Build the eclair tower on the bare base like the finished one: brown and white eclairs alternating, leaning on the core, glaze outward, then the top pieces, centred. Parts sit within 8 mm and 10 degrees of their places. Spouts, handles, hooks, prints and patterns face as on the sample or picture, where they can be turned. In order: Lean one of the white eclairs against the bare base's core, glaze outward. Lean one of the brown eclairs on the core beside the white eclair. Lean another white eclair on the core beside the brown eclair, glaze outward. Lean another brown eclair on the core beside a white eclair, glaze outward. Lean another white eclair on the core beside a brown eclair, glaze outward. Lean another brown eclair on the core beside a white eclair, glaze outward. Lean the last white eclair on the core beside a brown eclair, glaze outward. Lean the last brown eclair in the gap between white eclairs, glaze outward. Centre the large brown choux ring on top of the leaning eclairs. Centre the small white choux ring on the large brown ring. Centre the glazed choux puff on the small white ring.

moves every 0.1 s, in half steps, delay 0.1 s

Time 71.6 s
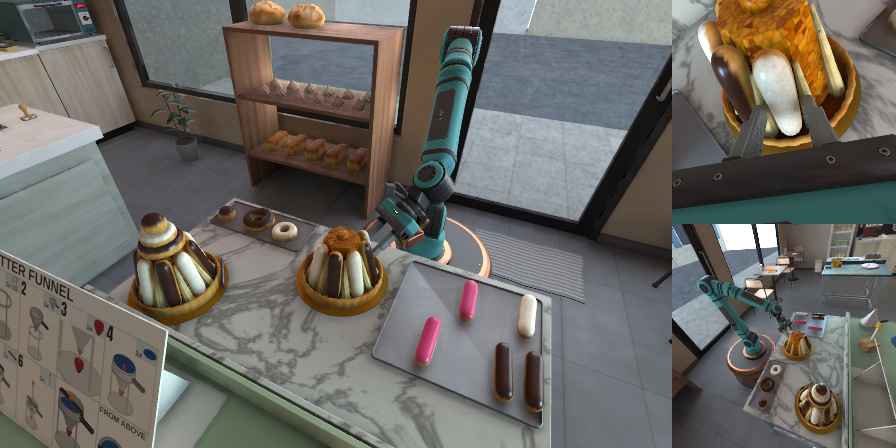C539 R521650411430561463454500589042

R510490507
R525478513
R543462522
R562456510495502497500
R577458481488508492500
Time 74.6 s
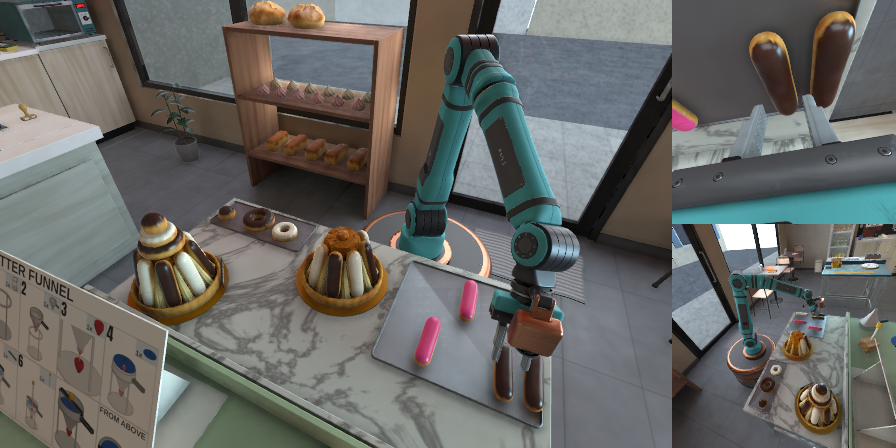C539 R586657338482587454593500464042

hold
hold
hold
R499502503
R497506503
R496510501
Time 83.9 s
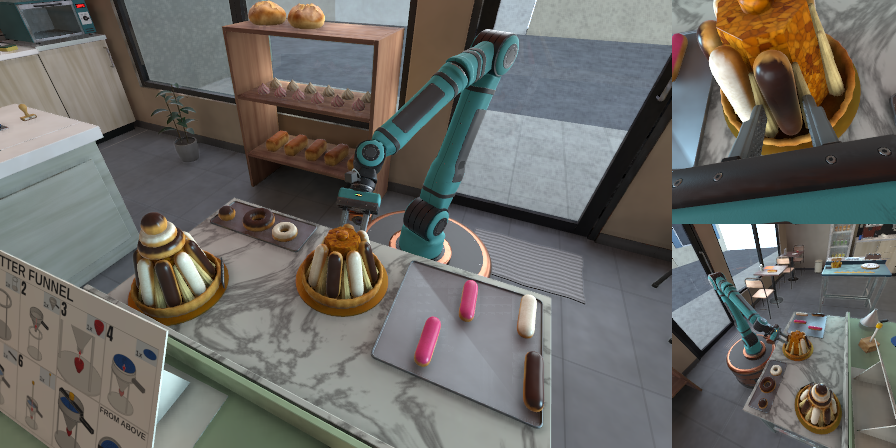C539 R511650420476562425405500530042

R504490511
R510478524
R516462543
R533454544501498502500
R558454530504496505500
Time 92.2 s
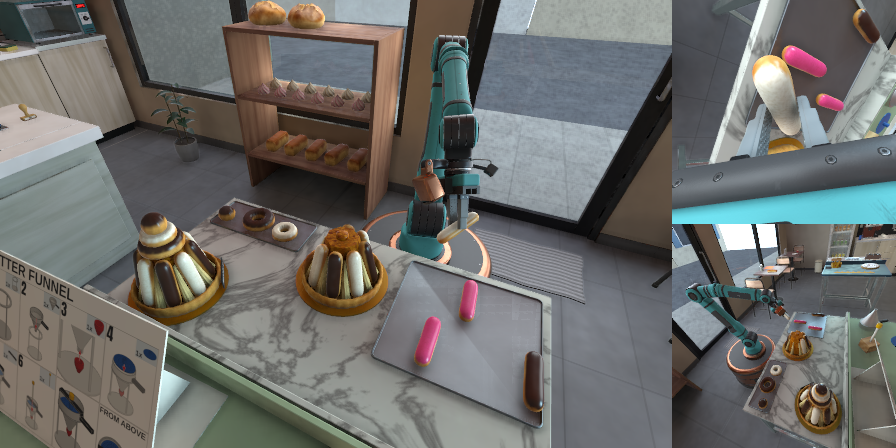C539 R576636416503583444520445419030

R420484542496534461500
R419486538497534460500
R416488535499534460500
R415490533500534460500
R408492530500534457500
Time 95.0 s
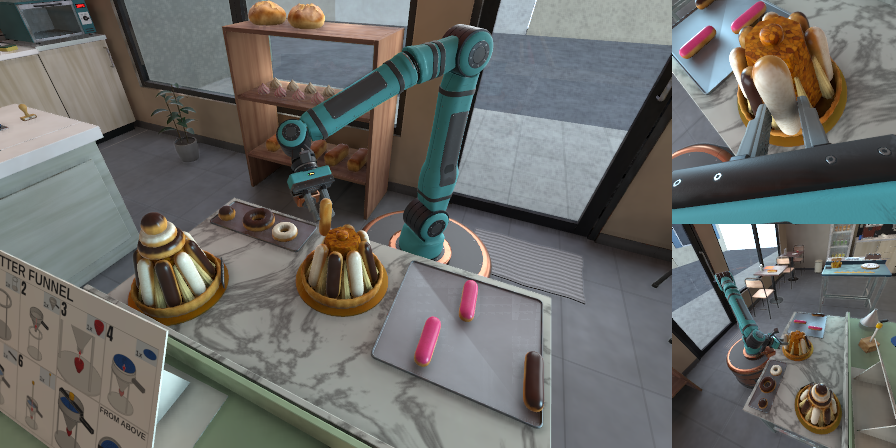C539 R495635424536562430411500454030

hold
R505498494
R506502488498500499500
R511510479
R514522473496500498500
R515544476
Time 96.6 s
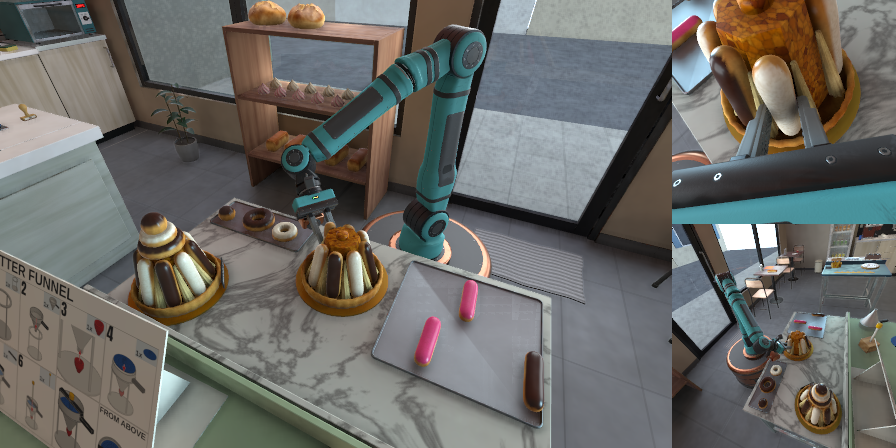C539 R497650419536560429411500455030

hold
hold
hold
R504496502
R501492507
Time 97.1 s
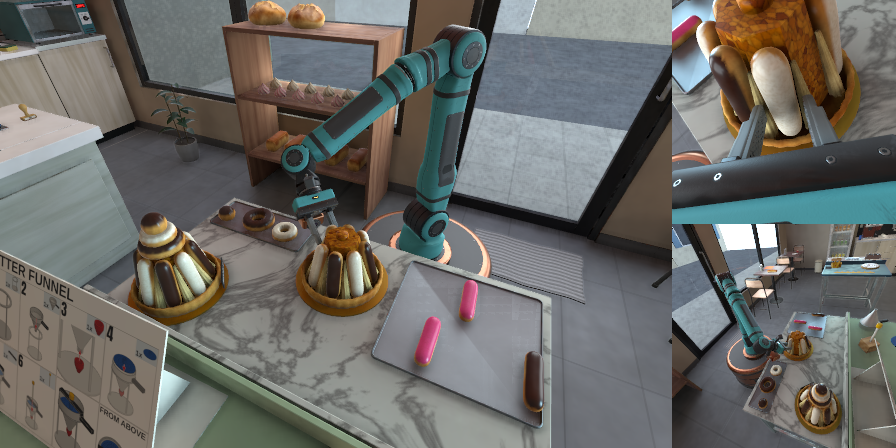C539 R497650419537560429411500455042

R496484516
R486470533
R483456547499500502500
R500444554499498502500
R532438548497496505500
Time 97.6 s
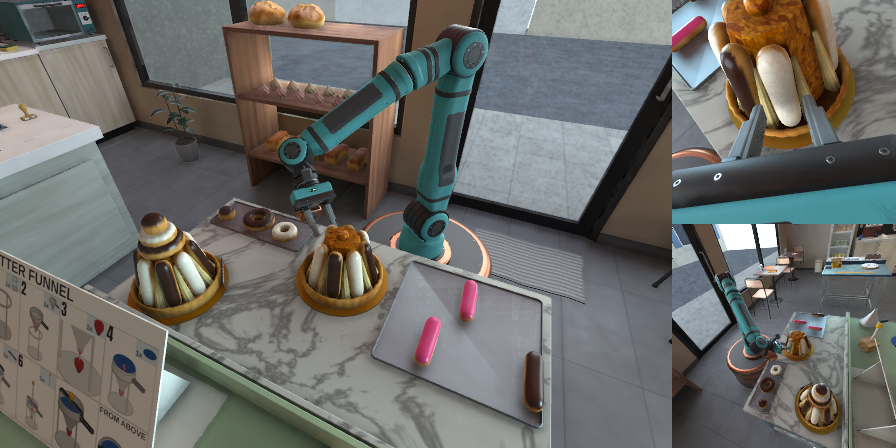C539 R495645424536560428411500455042

R581434534497492514500
R623430518495486527500
R651434500493476544500
R662440484491468554500
R658454468490462564500
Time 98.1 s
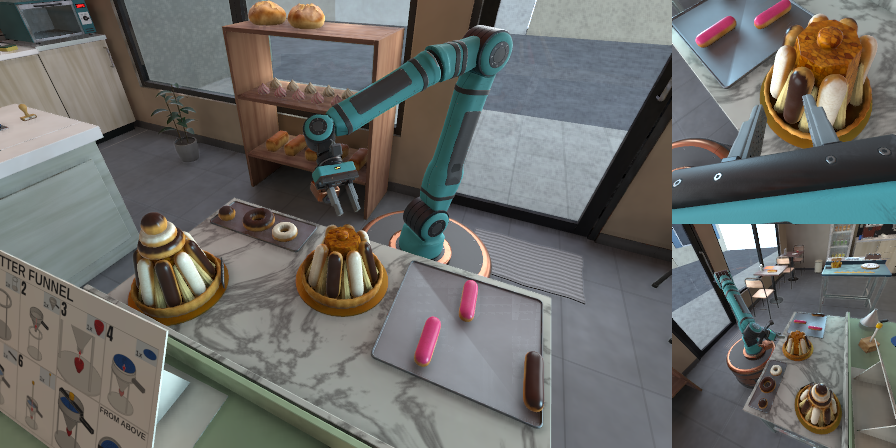C539 R514633428533563430416485448042

R650462458490460565500
R635472451492460564500
R621478447494462559500
R611486445495464555500
R602490441495466551500
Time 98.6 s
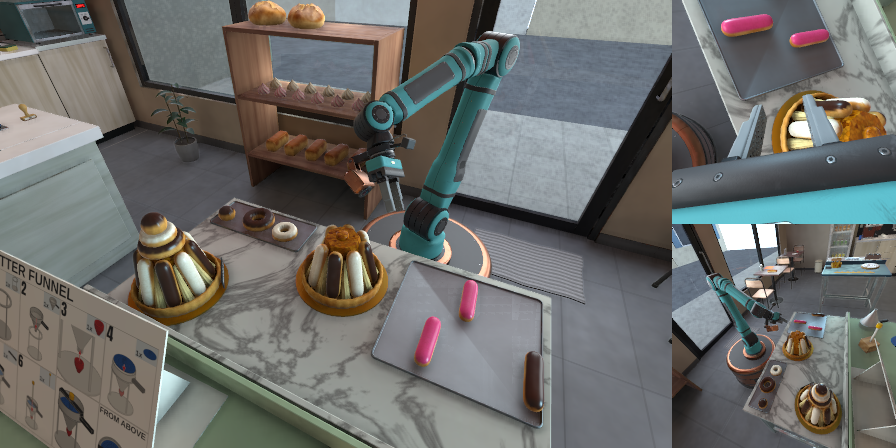C539 R541627419522572434447452430042

R597494439497466548500
R591496434498466548500
R588500429500464547500
R587502424501464547500
R586508419502462547500
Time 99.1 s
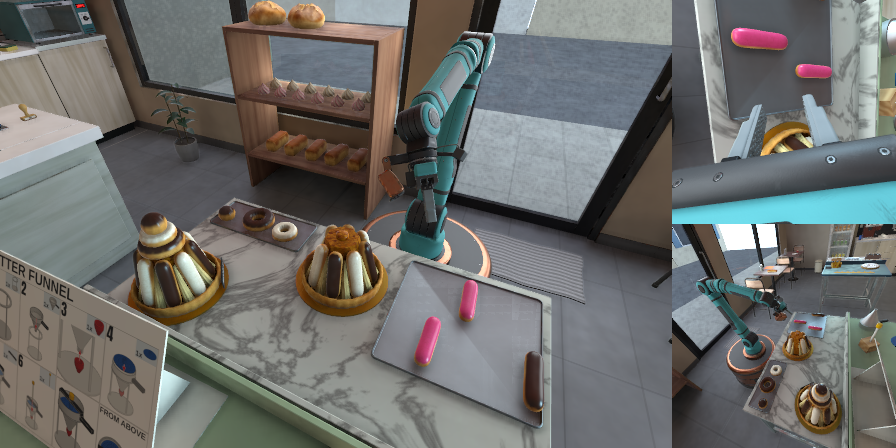C539 R560626407512577437483439422042

R586512408504460550500
R587516400506456552500
R589524387508452556500
R590530376509448560500
R587538364512444561500
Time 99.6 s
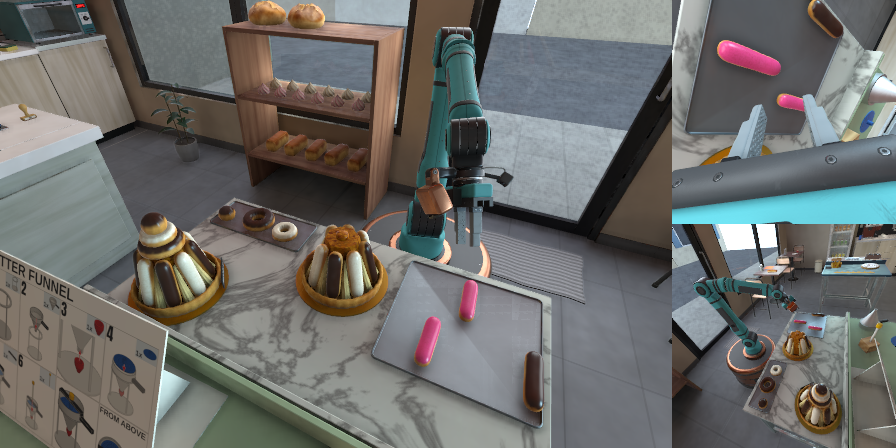C539 R576629388501582443527444421042

R580542358515442563500
R572550355519442561500
R565556355520440561500
R558564353520444555500
R550572352521450549500
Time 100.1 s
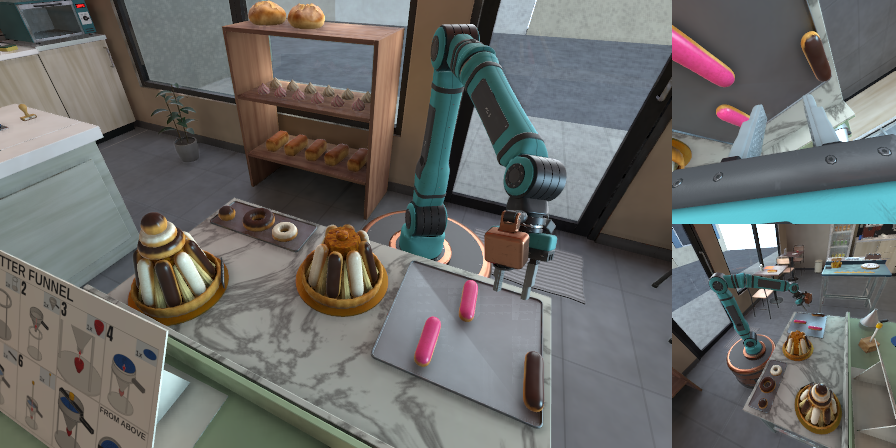C539 R591638360486586450574475437042

R539578361517462538500
R528582377512472525500
R519572410506484515500
R510556444
R504534473499496503500
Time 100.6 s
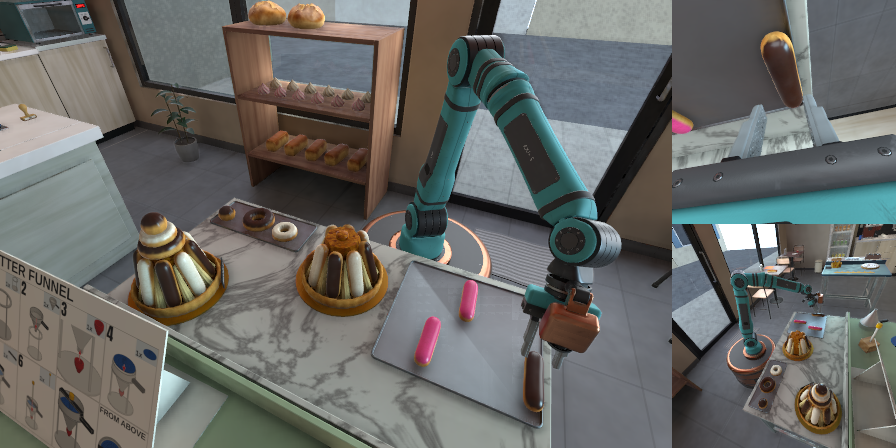C539 R598654335478587456589500455042

hold
hold
hold
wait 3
R496496502
R495496503
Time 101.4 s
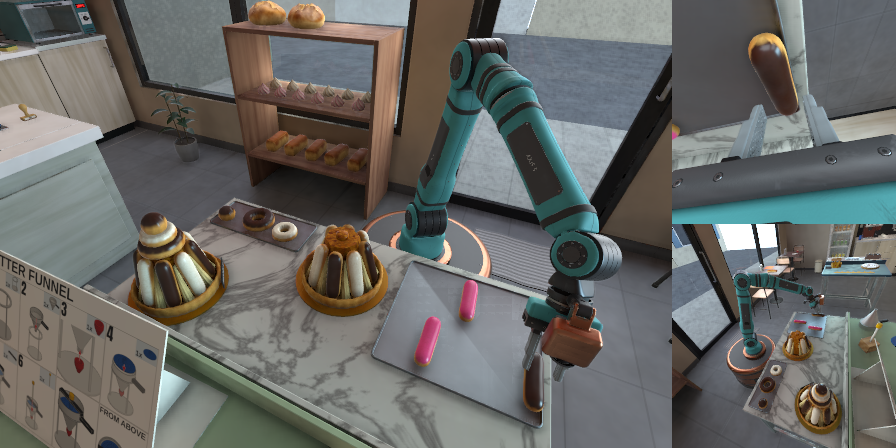C539 R599657333478586455590500456042

hold
hold
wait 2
R499500503
R499504503
R501508502
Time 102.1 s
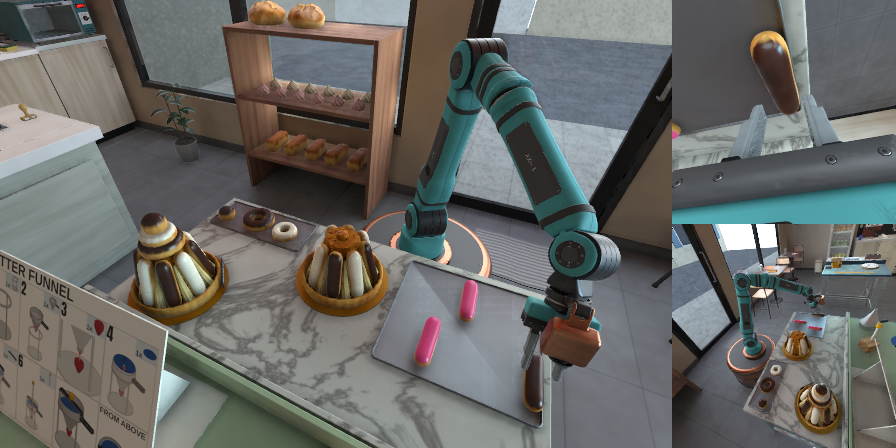C539 R598657333478586455590500456042

R501512502500498500500
R501512502
R499512503
R499512503
R499512503
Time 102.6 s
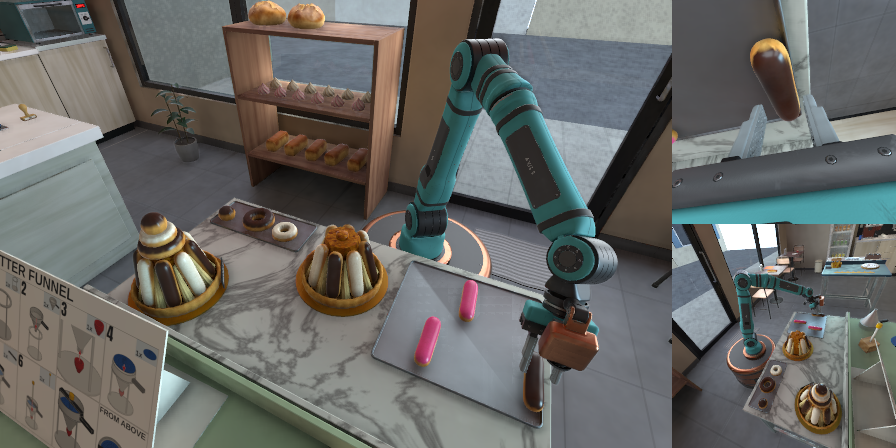C539 R598660333478586455590500456042

R499512503
R499510503
R499510503
R499510503
R499510503
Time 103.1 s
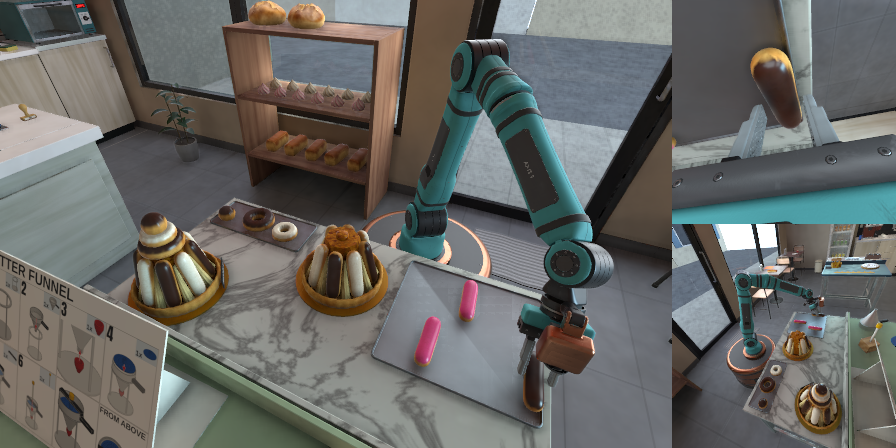C539 R598663333478586455590500456042

R499510503
R501508502
hold
hold
hold
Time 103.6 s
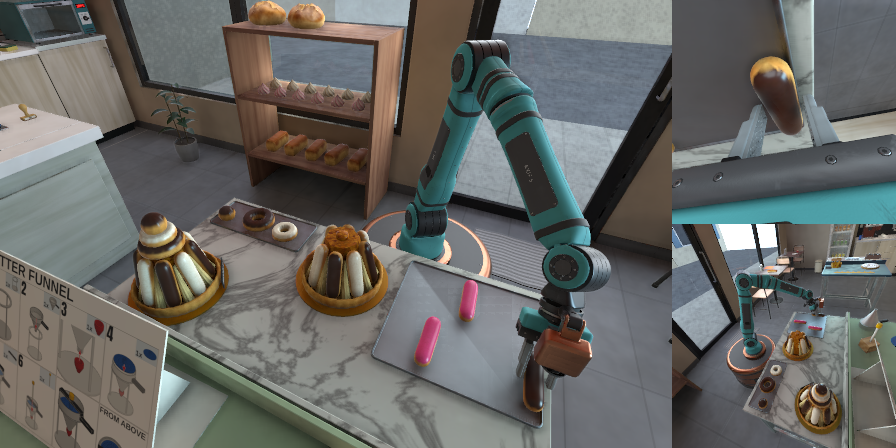C539 R598665333478586455590500456042

R499496503500500500487
hold
hold
hold
hold
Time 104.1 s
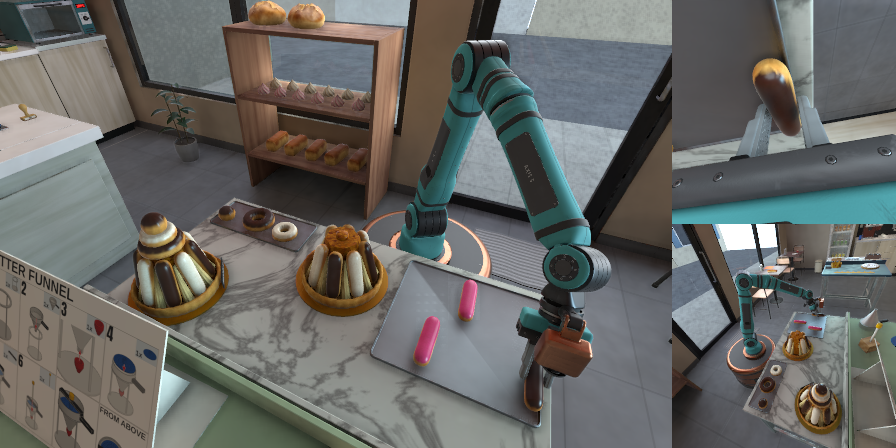C539 R598665333478586455590500456031

R499492503
R499482503
R496464502
R493442503
R463428502501500497500
R426422503499502494500
R384428507499508485500
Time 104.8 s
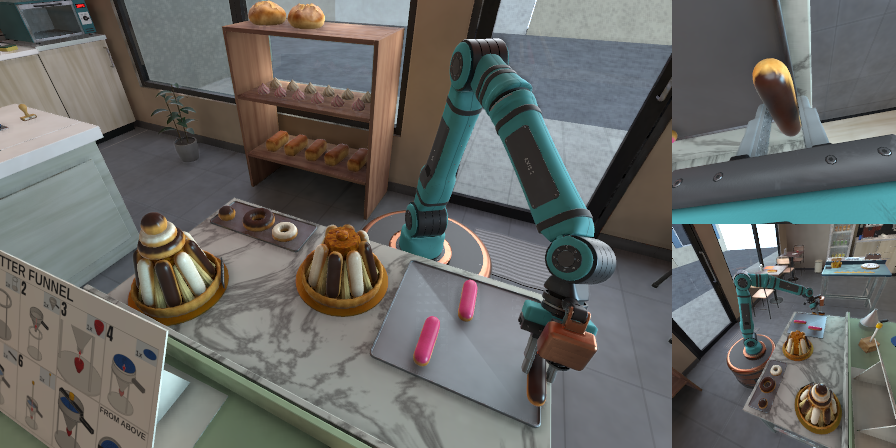C539 R597658333478587455590500456031

R355434512499516474500
R341442521501524462500
R336446527502532452500
R336452536502536443500
R338454544505540440500
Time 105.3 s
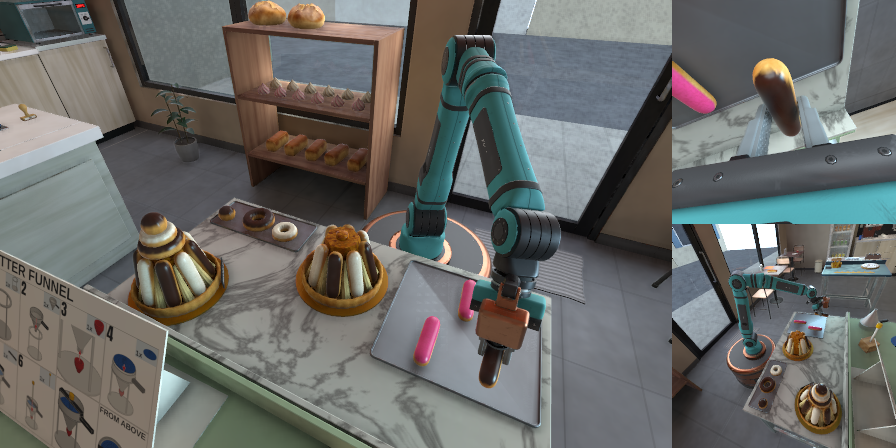C539 R571646335490590457583484447031

R343456552508540440500
R344456560511540439500
R347458566515540441500
R349460573517540441500
R351462580519538442500
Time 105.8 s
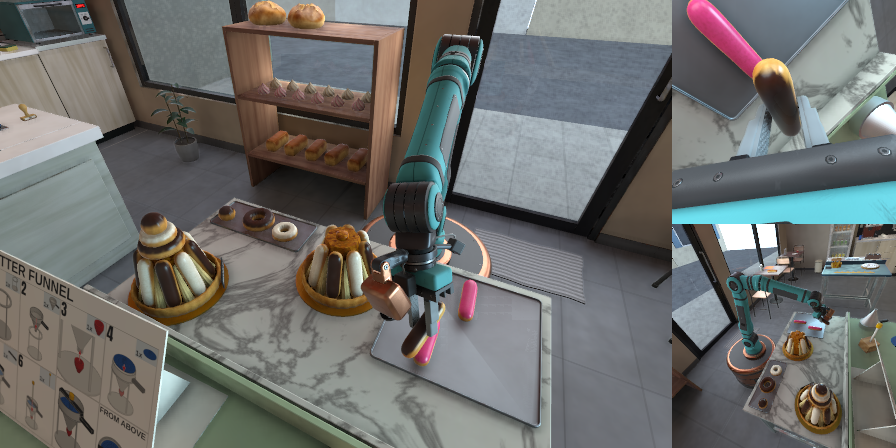C539 R539638345517591461553459426031

R356464587523538441500
R360464596525538441500
R363468604529536442500
R369470612531536444500
R375470619535534445500
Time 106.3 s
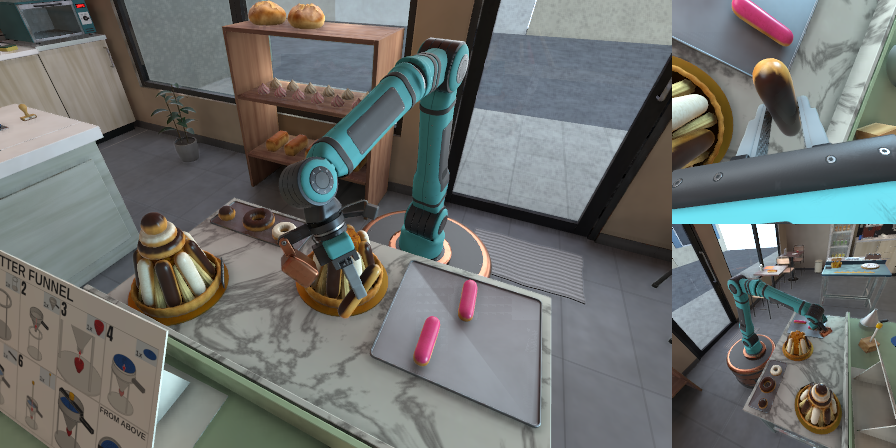C539 R511631362543584466514457411031

R381474626538532444500
R388478636539530445500
R400486645538528449500
R414496653536524454500
R440510643529518463500
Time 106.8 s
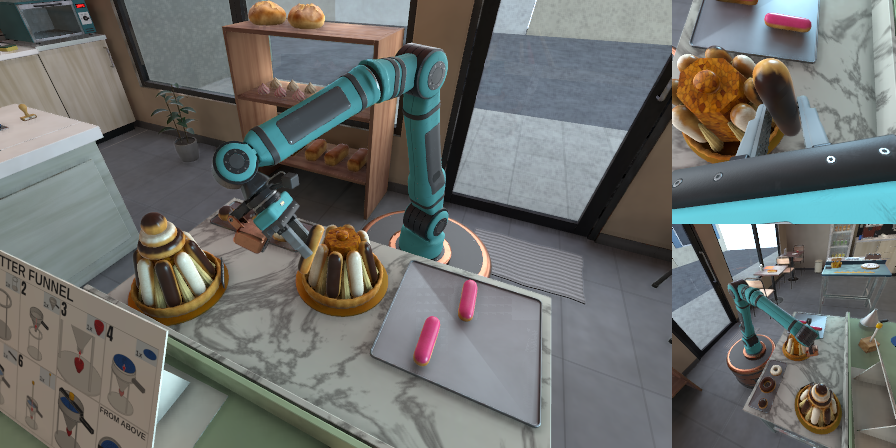C539 R487626387566570472480480404031

R470524623522510474500
R499536588516504485500
R519542555510502493500
R529540526
R528532510
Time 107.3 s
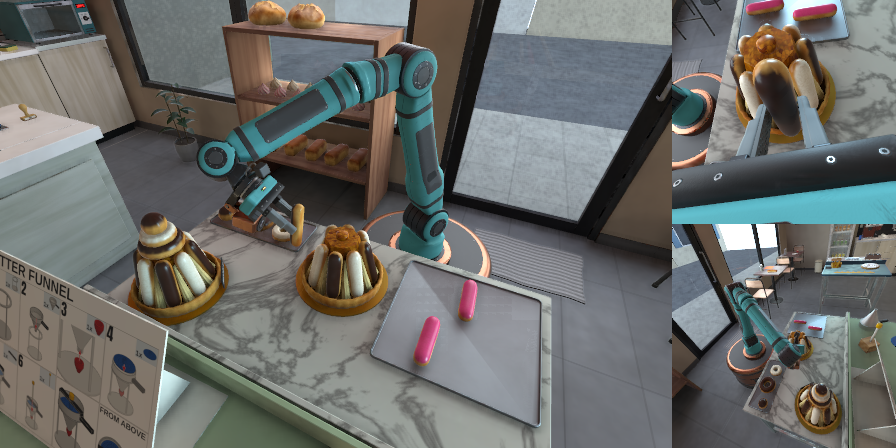C539 R480630409575561475469498405031

R520520502
R513510500
R506502500
hold
hold
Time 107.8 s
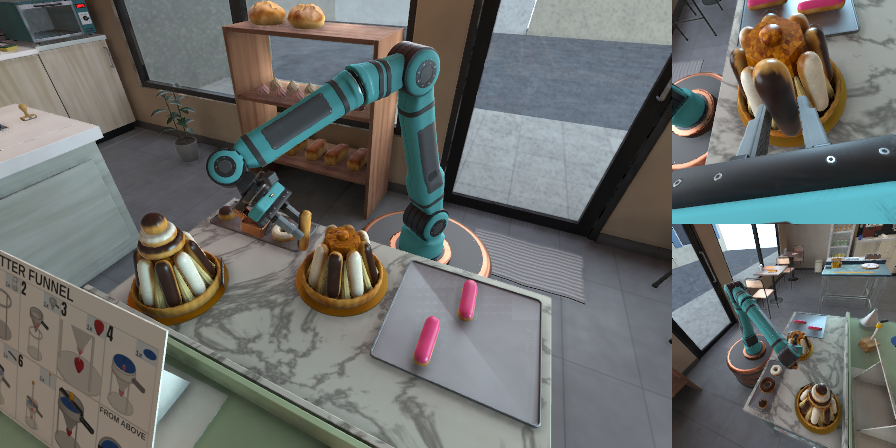C539 R483635410576561475469500405031

hold
hold
R504496501
R506498498
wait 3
R508498499
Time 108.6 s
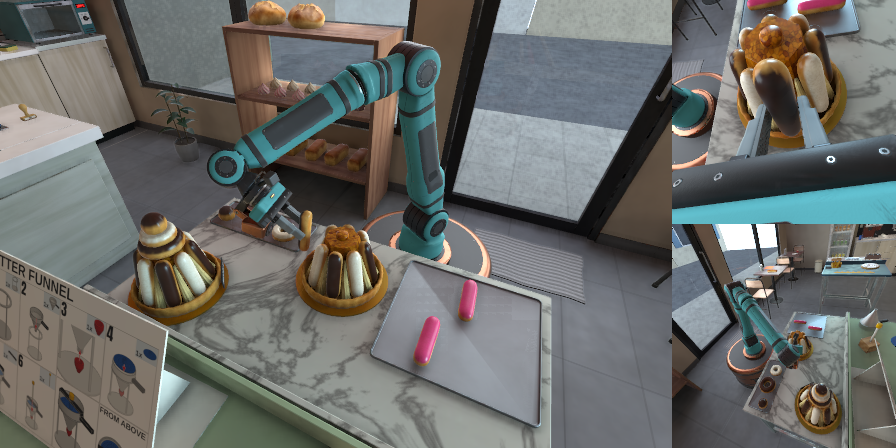C539 R483635410576561476469500405031

R516500497
R525508494499500498500
R529520493
R527542493
R522560495
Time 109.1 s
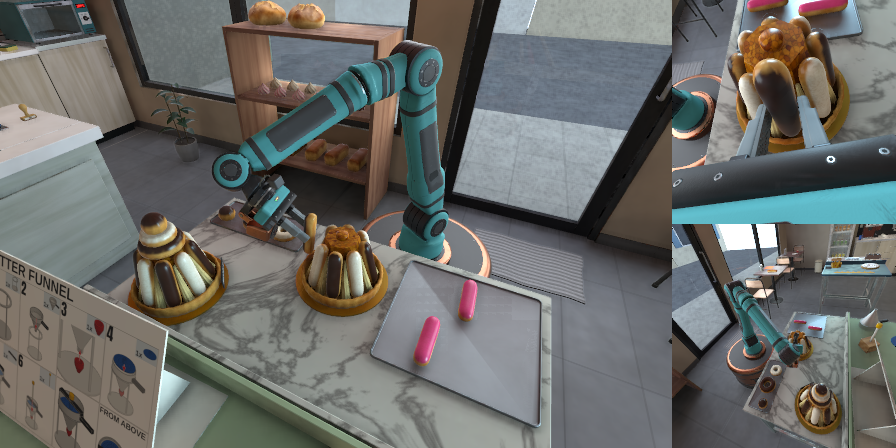C539 R487637409576560475469500405031

R514562498
R508556499
R504538501500500500500
R503524503
R503510501
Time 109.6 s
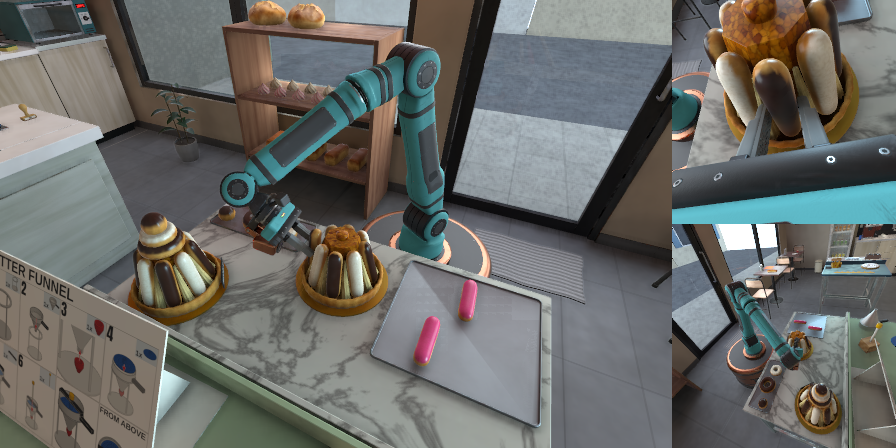C539 R489648408576560475469500405031

hold
hold
hold
R503498501500500500511
hold
hold
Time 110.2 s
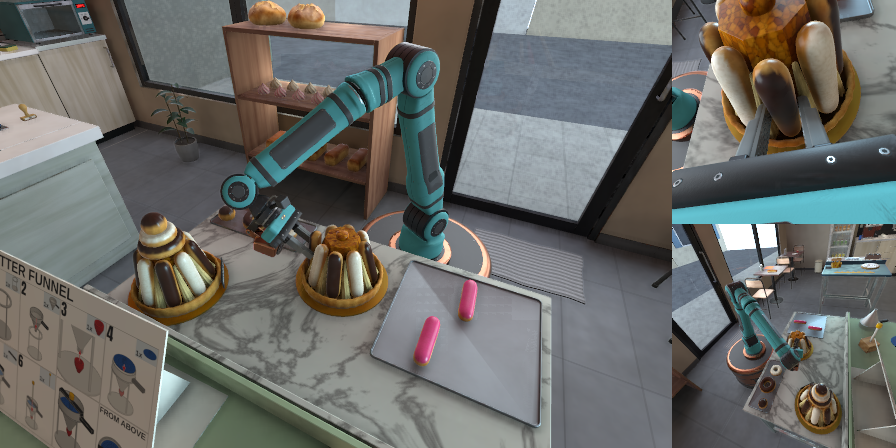C539 R489649408576560475469500405041

hold
R499494503
R493490504
R476476510
R455460517
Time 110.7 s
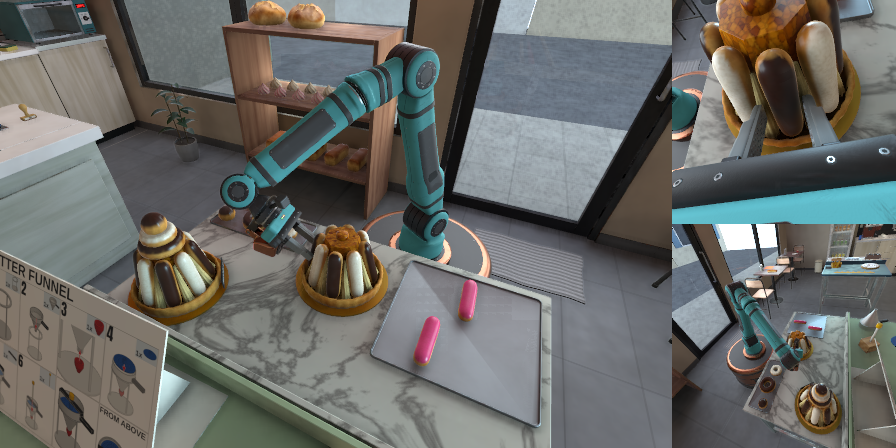C539 R488649409576560475469500405042

R429450535499498511500
R408448559497494528500
R397458584494488552500
R395470600492482576500
R399484609493478590500
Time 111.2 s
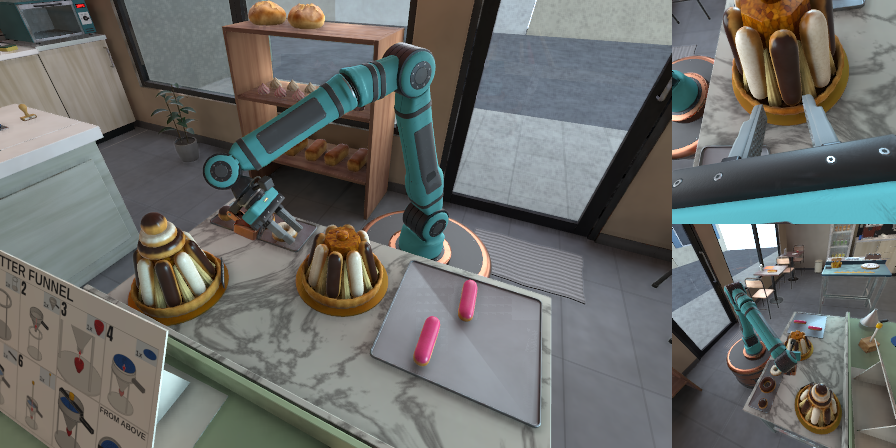C539 R475641416570568476472495404042

R402494615495474599500
R406504621499472600500
R409512623505470601500
R412522624509468602500
R417532619512468602500
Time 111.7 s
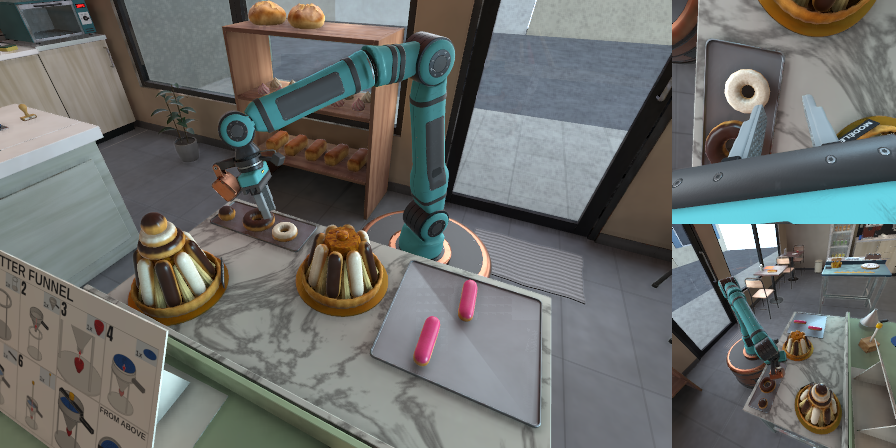C539 R455641438521596481496481402042

R427546612516470594500
R441560599517476582500
R456564574515482561500
R475560546509488538500
R489544522505494522500
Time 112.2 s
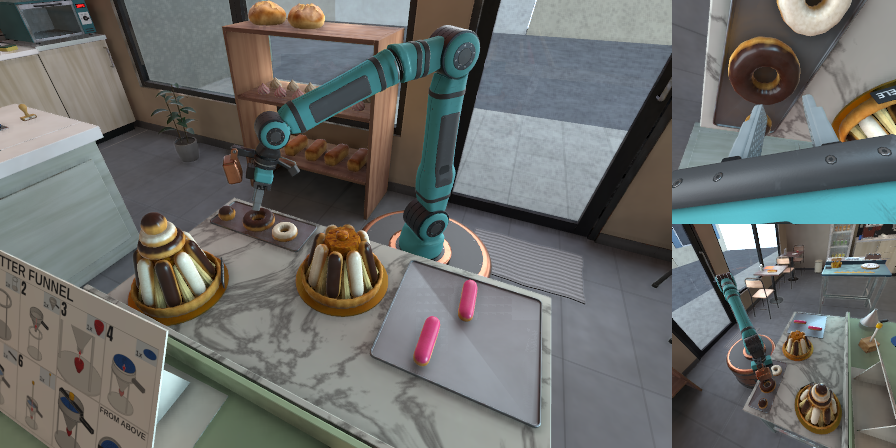C539 R440650459466593488522496403042

hold
hold
hold
R503498503500500500500
hold
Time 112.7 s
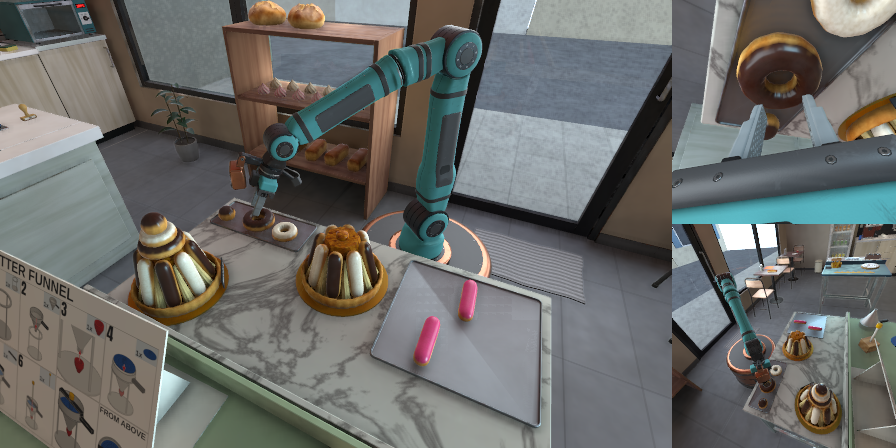C539 R439656462458590490525500403042

hold
R502498500500500500540
R502502499500500500540
R502506499500500500540
R504510499500500500538
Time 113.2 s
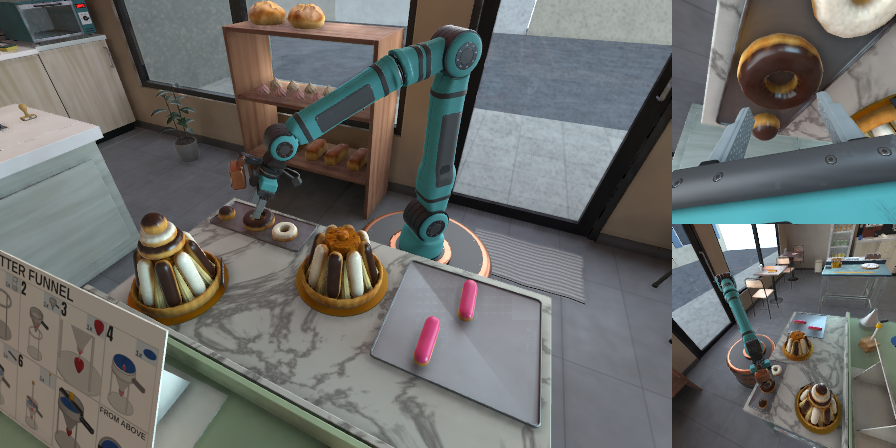C539 R439656462458590490525500403081

R504512501
R504512501
R504512501
R502512500
R504512501
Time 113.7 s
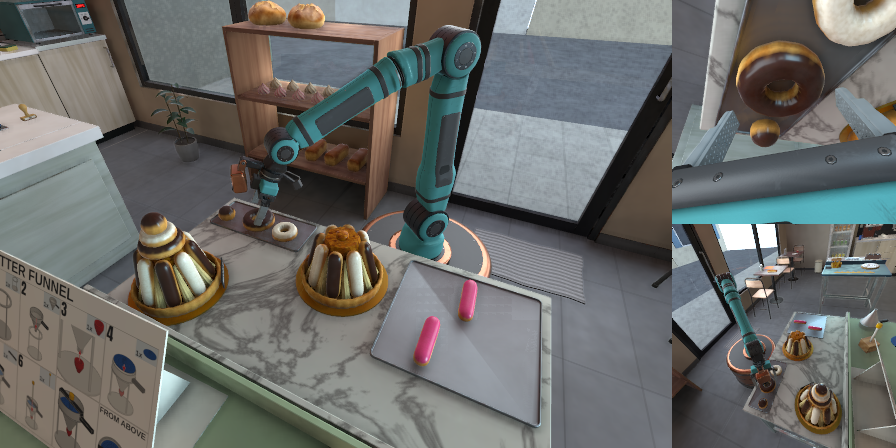C539 R439659462458590490525500403110

R502514500
R504514501
R502514500
R502512500
R502512500
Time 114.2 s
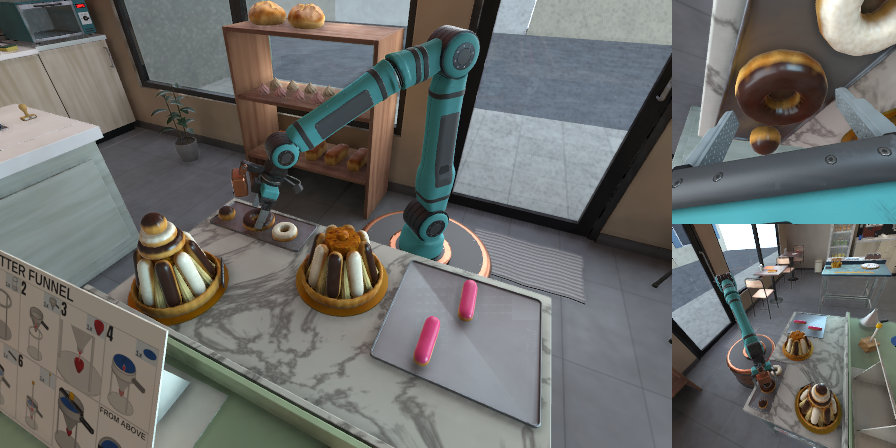C539 R439662462458590490525500403110

R502512500
R502512500
R502512500
hold
hold
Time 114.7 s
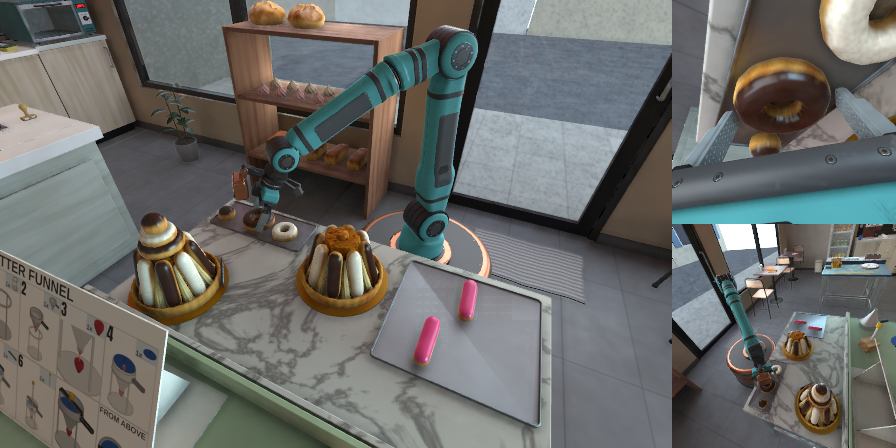C539 R439665462458590490525500403110

hold
hold
R502498500500500500474
hold
hold
hold
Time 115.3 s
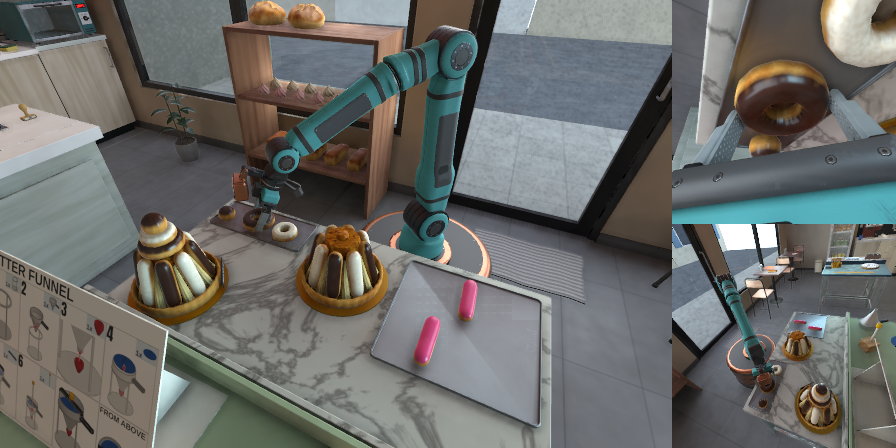C539 R439666462458590490525500403091

hold
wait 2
R504488501
R504474501498500501500
R506448500
R516420496
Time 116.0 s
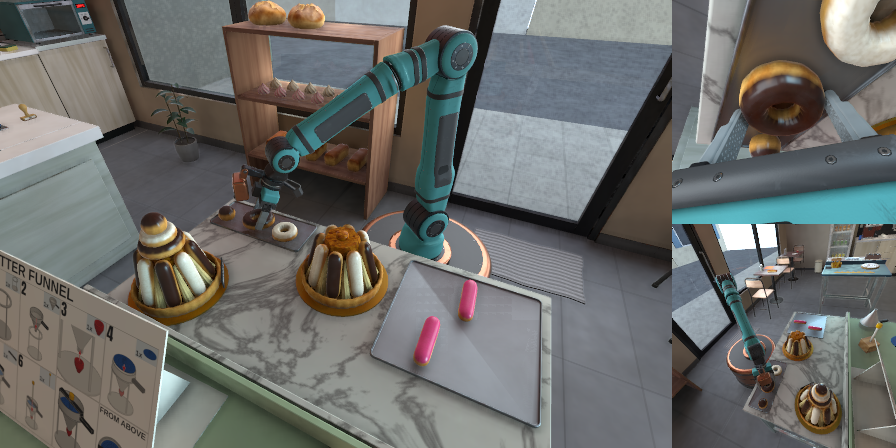C539 R439665462458590490525500403085

R545394485498498500500
R578378470498494500500
R613376455498486500500
R633380444499480502500
R646394433499474502500
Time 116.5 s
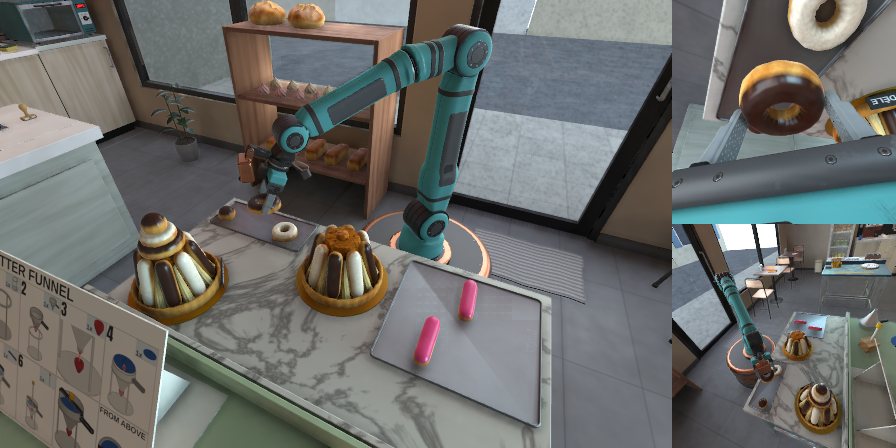C539 R449646458458590487527499404085

R653406427498474499500
R658420420498472499500
R661430415498472499500
R662440409500472500500
R663448406500472500500
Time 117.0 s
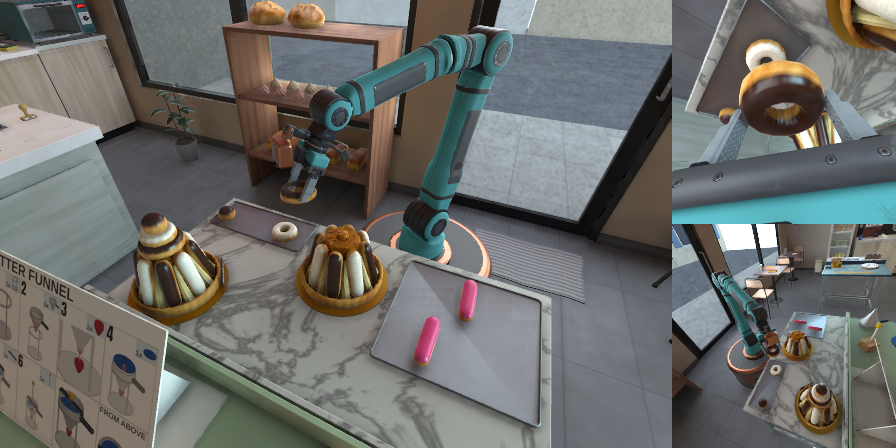C539 R478628444460590480543499410085

R661460402501474498500
R659470400499474497500
R645480404499478497500
R626488413498484499500
R591496435
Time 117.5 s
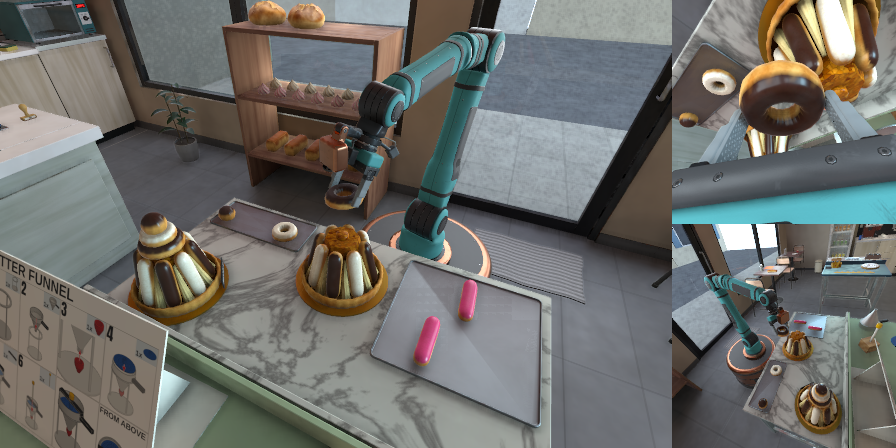C539 R509620425464590474558500419085

R562500454
R534502476
hold
hold
hold
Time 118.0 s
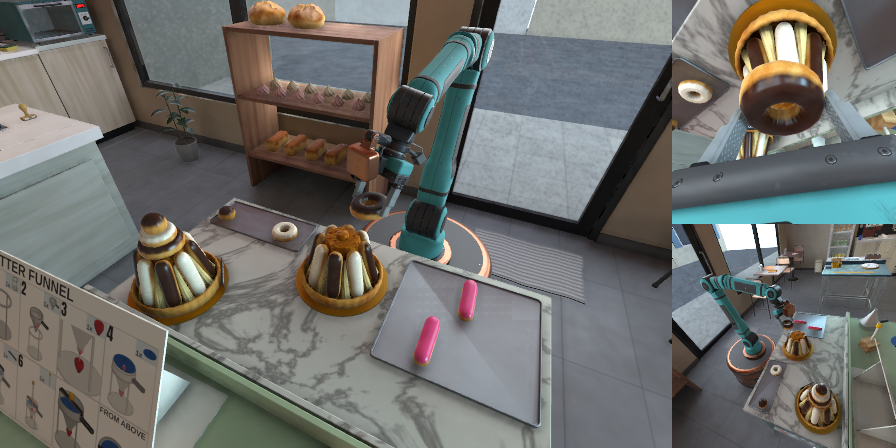C539 R521620416465590473561500421085

hold
hold
hold
R499498502
hold
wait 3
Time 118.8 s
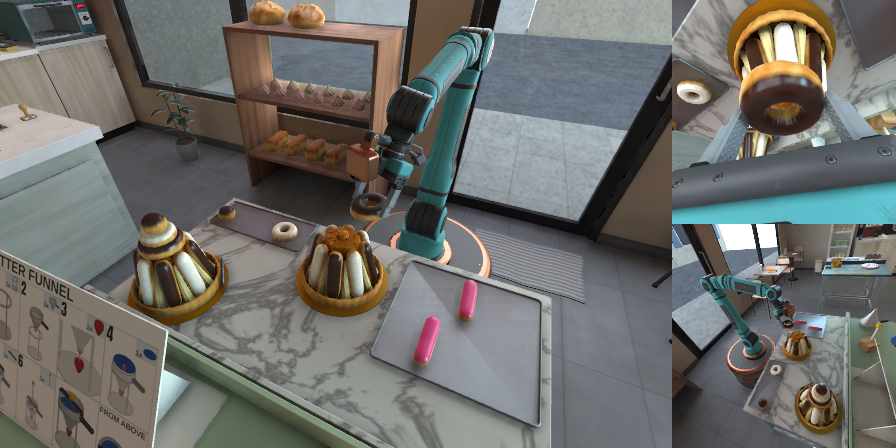C539 R521620416465590473561499421085

R491496495
R480494487
R461494469
R442496455
R427504443
R421516438
